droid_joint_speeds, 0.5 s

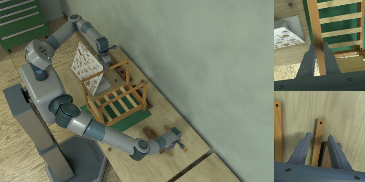R joints 55 50 -81 58 -100 63 98, 623 -534 803, 0 0 -100, -100 0 0, 42. L joints 89 35 -83 124 -87 96 -91, 484 120 1165, 0 0 -100, -1 -100 0, 19. Torso joints 876. Base. Camera 13 -954 2448, 35 49 -80, 83 -56 2

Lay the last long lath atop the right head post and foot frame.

[0.00, 0.00, 0.00, 0.00, 0.00, 0.00, 0.00, 0.67, -0.05, 0.00, -0.03, 0.00, -0.07, -0.02, 0.00, 1.00, 0.000, 0.000, 0.000, 0.000]
